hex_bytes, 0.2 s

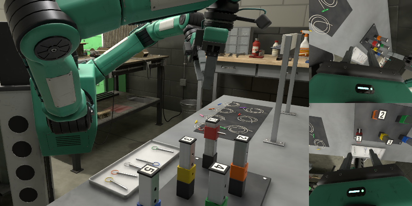R 127 117 599, -10 99 5, -27 2 -96, 55. L 156 138 834, 11 78 -61, 5 -62 -78, 46. Camera 354, 0 28 96, 100 -1 0

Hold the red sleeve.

8D17FC8D080E7B59967FC71A890A2A5D680B857957
